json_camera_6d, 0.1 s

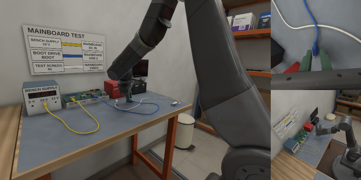R -35 45 716, 9 74 67, -25 67 -70, 19. Base. Camera 263, 3 -96 -26
{"arm": {"position": [-0.035, 0.045, 0.716], "rotation": [0.964, 0.105, -0.246, -0.252, 0.665, -0.703], "gripper": 0.019}, "base": [0.000, 0.000, 0.000]}

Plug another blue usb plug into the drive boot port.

{"arm": {"position": [-0.036, 0.055, 0.720], "rotation": [0.967, 0.099, -0.233, -0.239, 0.667, -0.706], "gripper": 0.019}, "base": [0.000, 0.000, 0.000]}
